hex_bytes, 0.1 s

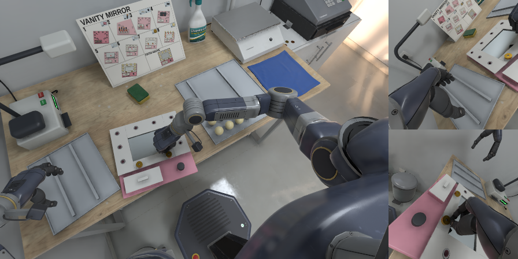R -85 686 240, -1 100 0, -93 -1 -38, 0, tips 12 48 121, 16 55 125, 6 44 66, -10 41 58, -21 40 53. L -395 569 79, 0 100 0, 17 0 -98, 74, tips 15 -2 125, 21 -91 126, 4 -91 125, -13 -92 122, -28 -94 108. Base. Camera 1611, 3 90 44, 100 -3 0

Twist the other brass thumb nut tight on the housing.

800800800800800800FFF8008008008008008008008017F48028087ED80080080080080080080080080038B800800800800800800800800800800800800800800800800800800
